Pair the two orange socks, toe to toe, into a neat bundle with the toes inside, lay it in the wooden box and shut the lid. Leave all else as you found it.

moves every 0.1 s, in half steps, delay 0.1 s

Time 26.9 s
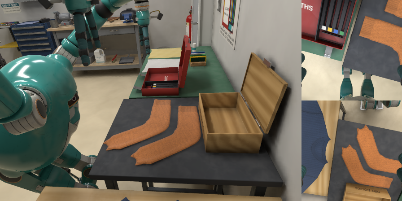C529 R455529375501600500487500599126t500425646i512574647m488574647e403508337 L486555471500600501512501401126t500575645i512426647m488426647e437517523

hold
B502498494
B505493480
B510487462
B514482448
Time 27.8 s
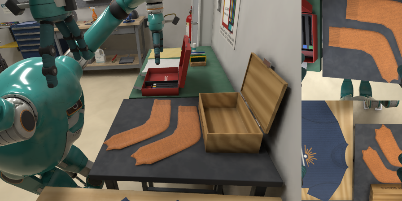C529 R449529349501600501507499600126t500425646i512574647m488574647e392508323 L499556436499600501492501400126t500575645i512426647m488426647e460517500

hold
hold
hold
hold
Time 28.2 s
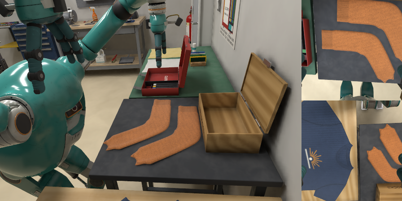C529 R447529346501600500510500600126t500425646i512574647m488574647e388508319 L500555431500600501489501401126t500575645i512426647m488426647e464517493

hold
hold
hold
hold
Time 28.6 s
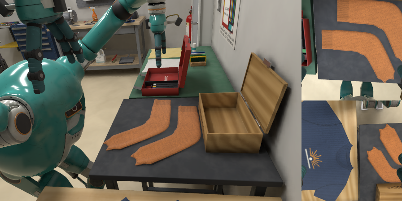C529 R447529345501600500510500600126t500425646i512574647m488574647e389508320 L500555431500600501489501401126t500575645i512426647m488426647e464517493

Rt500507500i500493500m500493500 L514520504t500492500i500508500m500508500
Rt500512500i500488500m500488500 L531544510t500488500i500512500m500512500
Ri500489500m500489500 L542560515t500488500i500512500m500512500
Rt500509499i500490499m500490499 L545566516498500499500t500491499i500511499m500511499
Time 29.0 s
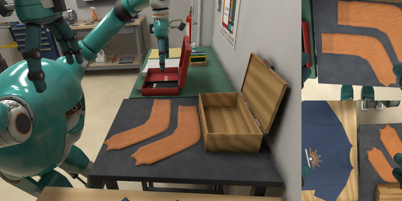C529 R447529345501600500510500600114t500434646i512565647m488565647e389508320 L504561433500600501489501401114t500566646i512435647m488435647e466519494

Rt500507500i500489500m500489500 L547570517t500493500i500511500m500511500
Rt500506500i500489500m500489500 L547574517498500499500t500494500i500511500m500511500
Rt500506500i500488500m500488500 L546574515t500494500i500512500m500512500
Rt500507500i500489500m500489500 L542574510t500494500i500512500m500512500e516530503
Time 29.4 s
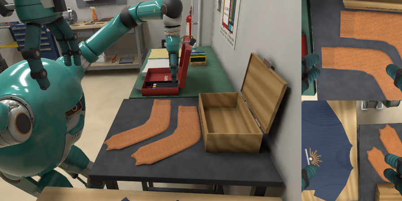C529 R447529345501600500510500600093t500442646i512553647m488553647e389508320 L514577436500600500489500401093t500557646i512448647m488448647e471527497

Rt500507500i500489500m500489500 L537576506t500493500i500512500m500512500
Rt500508500i500488500m500488500 L534578502t500492500i500512500m500512500
Rt500508500i500490500m500490500 L529574500t500491500i500505500m500505500
Rt500509500i500495500m500495500 L523564497t500491500i500505500m500505500
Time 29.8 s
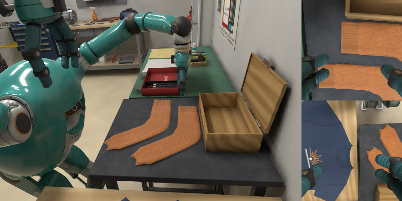C529 R447529345501600500510500600072t500450646i512540647m488540647e388507320 L522593437500600500489500401071t500549646i512462647m488462647e475534497

Rt500509500i500496500m500496500 L519552498t500491500i500503500m500503500
Rt500509500i500498500m500498500 L513542500t500491500
Rt500502500i500497500m500497500 L507524499t500497500i500504500m500504500
Rt500511498i500490498m500490498 L503508499t500488498i500512498m500512498
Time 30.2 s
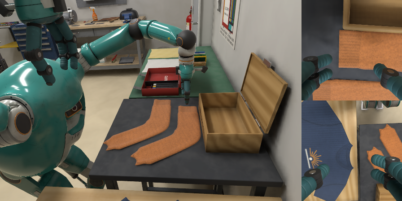C529 R447529345501600500510500600058t500459646i512535647m488535647e389507320 L525603437500600500489499401059t500540646i512465647m488465647e478540495

Rt500502500i500498500m500498500 Lt500497500i500503500m500503500
Rt500513498i500493499m500493499 Li500498500m500498500
Rt500499501i500505501m500505501
R502500501
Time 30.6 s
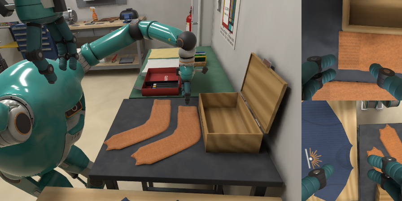C529 R447529345501600500510500600043t500468645i512529646m488529646e389507320 L525604437500600499489499401049t500534646i512469646m488469646e478541495

R503504503503498499500t500495501
R506506507505496498500
R511510509509492495500
R516512514511490494500
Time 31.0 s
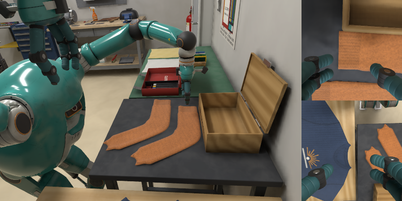C529 R448530347502600503508497600052t500465646i512534647m488534647e389508319 L525604437500600499489499401052t500535646i512466646m488466646e478541495

R516516518516490494500e499508488
R518516524519488493500e497510488
R522518528520486489500e501514483
R524518533524484487500e503516479
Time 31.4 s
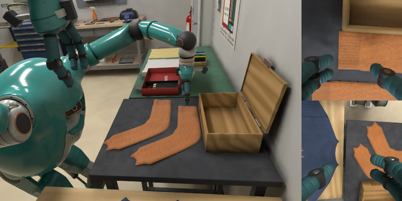C529 R452533351506599515499485599052t500465646i512534647m488534647e389510317 L525604437500600499489499401052t500535646i512466646m488466646e478541495

R525518538528482487500e502518477
R525516542531482486500e503520475
R528514546533484485500e504524473
R528510550537484482500e504526471
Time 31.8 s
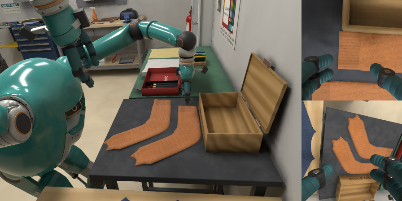C529 R457537361512592536484466593052t500465646i512534647m488534647e390513312 L525604437500600499489499401052t500535646i512466646m488466646e478541495

R527506552540484481500e503530469
R524498553540486479500e504532467
R523494555543488478500e504536467
R524488553548492478500e506538468
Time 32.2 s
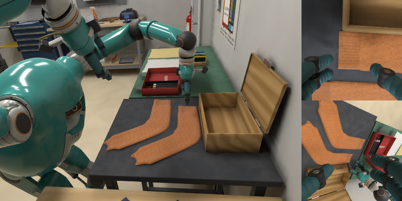C529 R463537373518576563468444577052t500465646i512534647m488534647e391519306 L525604437500600499489499401052t500535646i512466646m488466646e478541495

R526482549548494478500e507540466
R525474547550498477500e507542466
R524472539550502477500e507546466
R526470530549508479500e509552467
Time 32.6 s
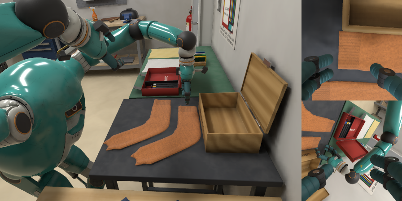C529 R468532384525545586455427551052t500465646i512534647m488534647e392527299 L525604437500600499489499401052t500535646i512466646m488466646e478541495

R528468520550512483500e510552469
R530470511549516485500e509552471
R532474502548522487500e511556472
R535482490545526492500
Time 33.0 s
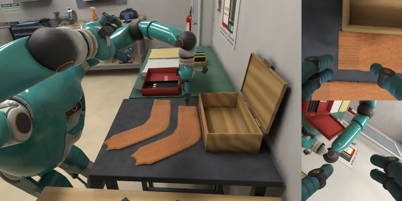C529 R474524389537509593450418528052t500465646i512534647m488534647e394537293 L525604437500600499489499401052t500535646i512466646m488466646e478541495

R540490481541530497500
R544500472539534502500
R546514462536536508500
R549528454533540515500e516562483
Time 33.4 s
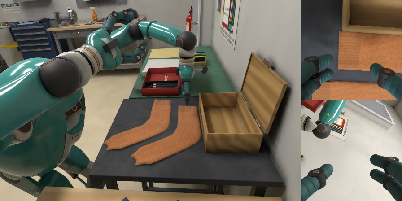C529 R483522384556482581454412513052t500465646i512534647m488534647e397549288 L525604437500600499489499401052t500535646i512466646m488466646e478541495

R554544450529542522500e518556489
R560562446524542533500e524554491
R567576445522538543500e531548494
R565588455517532550500e539538500
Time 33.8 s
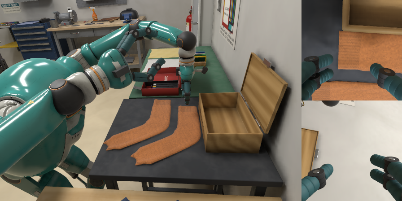C529 R496532373581482556476403504052t500465646i512534647m488534647e401561286 L525604437500600499489499401052t500535646i512466646m488466646e478541495

R559590468512526552500e542526504
R548588482508520550500e544512509 Le501500498
R536588494505514551500e544502509
R523588502501510551500e545500512
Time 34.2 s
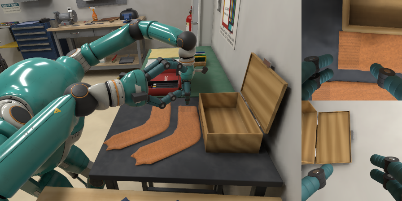C529 R508549368590507543508400498052t500465646i512534647m488534647e410568287 L525604437500600500489500401052t500535646i512466646m488466646e478541495

R513586510495506548500e544494514
R501586516493502549500e543490513
R491578520489500548500e543488516
R482574520487496547500e543486517
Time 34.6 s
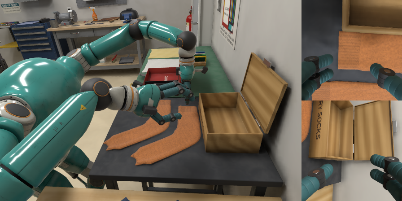C529 R511571371581545538548412501052t500465646i512534647m488534647e419567290 L525604437500600500489500401052t500535646i512466646m488466646e478540495

R473566521485494546500e542482519
R467562520483494543500e537480519 Le499500502
R461554517481492542500e535476520 Le499500502
R459544512482492540500e530476520
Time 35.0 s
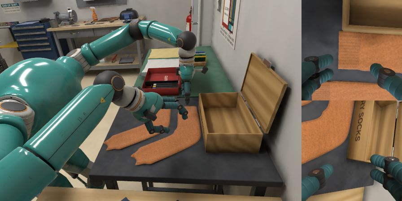C529 R504586375561572533572433514052t500465646i512534647m488534647e428563294 L525604437500600499489499401052t500535646i512466646m488466646e478541495

R456536509481490537500e529476522
R455532506480490535500e525474518
R455526502481490533500e522472519
R459516499482490529500e521472521
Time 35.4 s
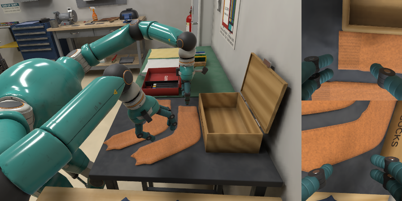C529 R495594376540588525585454527052t500465646i512534647m488534647e434558298 L525604437500600500489500401052t500535646i512466646m488466646e478541495

R460514497483492527500e518478517
R462508496485492524500e513476515
R466504493486494522500e511478514
R470502493486494520500e511480514
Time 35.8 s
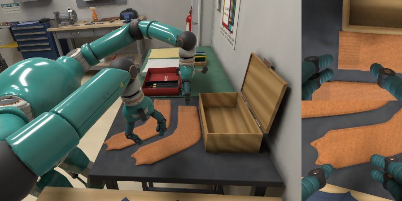C529 R485597374519597513590478538052t500465646i512534647m488534647e437552301 L525604437500600499489499401052t500535646i512466646m488466646e478540495

R474498495488494517500e509480513
R478498494490496513500e508488510
R483498494492496512500e506490507
R486500496495498511500e504490506
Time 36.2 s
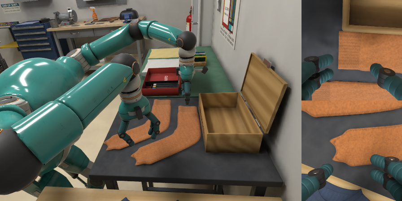C529 R480597373507600504590492543052t500465646i512534647m488534647e439549304 L525604437500600499489499401052t500535646i512466646m488466646e478541495

R490498498495498506500
hold
R498500499
hold
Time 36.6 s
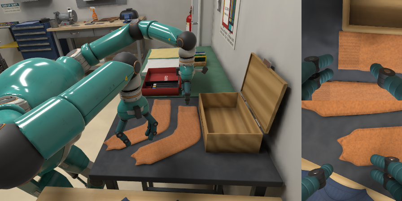C529 R478597372503600501590496544052t500465646i512534647m488534647e440547305 L525604437500600499489499401052t500535646i512466646m488466646e478541495

hold
R500504500 L502504501
R501530503 L504524502500502500500
R501560503500502500500 L504548502
R501570503 L504556500
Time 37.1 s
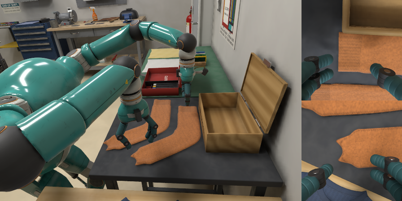C529 R478602372503600501590496544052t500465646i512534647m488534647e440548305 L526607437500600499488499401052t500535646i512466646m488466646e478542495

R501566503 L504550500
R500552500 L502538501e503510499
R498538499 L499530502
R500520500 L500516500
